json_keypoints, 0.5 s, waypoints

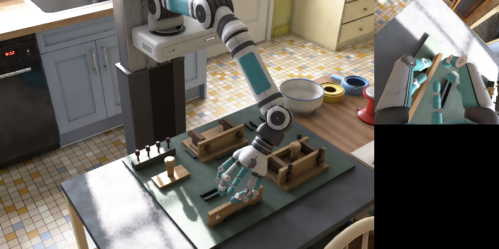R 753 -245 108, -2 -67 -74, -95 25 -21, 48, tips 0 -32 146, 30 -10 147, 19 26 147, -19 26 146, -30 -10 146. Base. Camera 1406 -825 956, -68 46 -57, 57 82 -2
{"arm": {"points": [754.9, -164.6, 196.8, 785.0, -253.6, 114.8, 721.1, -236.6, 100.7], "thumb": [0.0, -31.6, 146.2], "index": [30.2, -10.1, 146.5], "middle": [18.9, 25.8, 147.1], "ring": [-18.8, 25.7, 146.4], "little": [-30.3, -10.0, 146.5]}, "base": [0.0, 0.0, 0.000]}

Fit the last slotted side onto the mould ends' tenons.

{"arm": {"points": [754.9, -164.8, 156.8, 781.3, -252.8, 74.0, 724.8, -237.7, 61.6], "thumb": [0.0, -27.6, 146.1], "index": [25.2, -8.1, 146.5], "middle": [14.9, 20.8, 146.1], "ring": [-15.8, 21.6, 146.4], "little": [-26.2, -8.0, 146.5]}, "base": [-0.2, 0.0, 0.000]}
